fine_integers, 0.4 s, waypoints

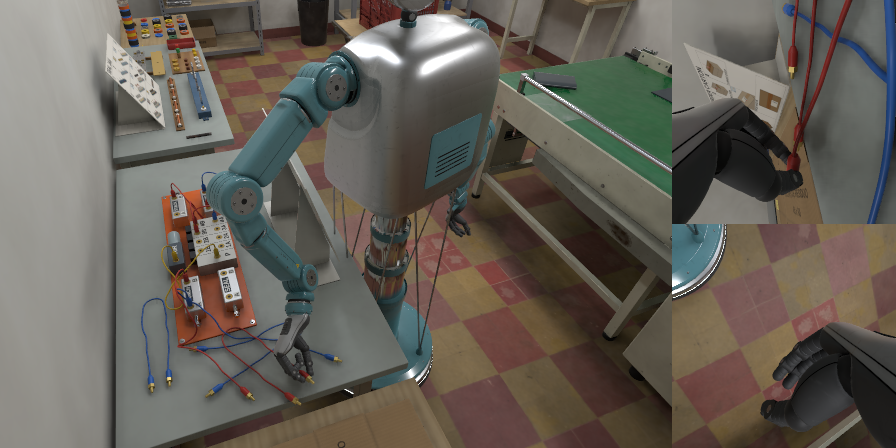R -21 -415 603, -68 -22 -70, 73 -11 -67, 25, tips 15 27 124, 21 67 125, 4 67 126. L -236 502 836, -71 -4 -70, 16 -98 -10, 2, tips 14 -34 124, 16 -58 125, 7 -44 71. Base. Camera -698 800 1795, 57 -48 -67, -63 -78 2
-2140,-41536,60318,-18717,-18300,9848,2501,1507,2684,12412,2105,6653,12523,416,6717,12562,-23613,50232,83563,-28532,-2947,12004,150,1364,-3421,12394,1581,-5770,12522,672,-4371,7100,0,0,0

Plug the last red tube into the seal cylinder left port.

-2156,-41507,60345,-18720,-18300,9847,2532,1517,2665,12416,2104,6672,12527,417,6744,12496,-23630,50296,87110,-28527,-2950,12013,0,1495,-4112,12204,1738,-5166,12327,674,-4381,6605,-1,4,1
